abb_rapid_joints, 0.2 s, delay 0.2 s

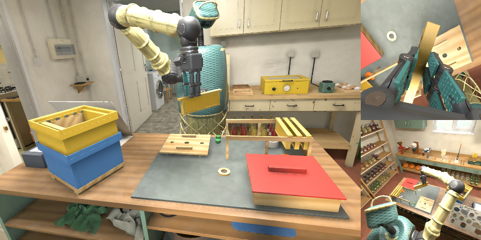R joints 136 24 52 97 -49 -74 -75, 730 -51 330, 0 0 -100, -80 -61 0, 19. Torso joints 608. Base. Camera 1518 -20 497, -94 -10 -34, -8 99 -7
MoveAbsJ [136.0,24.0,52.1,97.1,-49.1,-73.9,-74.5], vmax, fine, tool0;
g_MoveTo 19.3;
Set_torso [608.2];
Set_base [0.0,0.0,0.0];

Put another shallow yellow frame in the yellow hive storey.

MoveAbsJ [139.4,30.4,47.0,96.6,-49.5,-76.6,-69.9], vmax, fine, tool0;
g_MoveTo 9.5;
